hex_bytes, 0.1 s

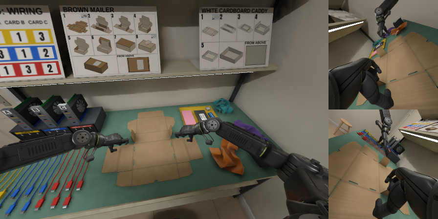R 105 541 368, -20 98 6, -95 -21 22, 29, tips 13 10 91, 13 68 92, 5 36 62, -8 34 55, -18 33 50. L -230 542 318, 17 98 11, -85 21 -48, 29, tips 13 -11 91, 13 -68 91, 5 -37 63, -9 -33 55, -18 -32 50. Base. Head -8 40. Camera 630, 0 65 76, 100 0 0

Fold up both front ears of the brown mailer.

8D576A836800800800A278008008008008008008008008008008008008008008008D3896833800800800A27800800800800800800800800800800800800800800800800800800800800
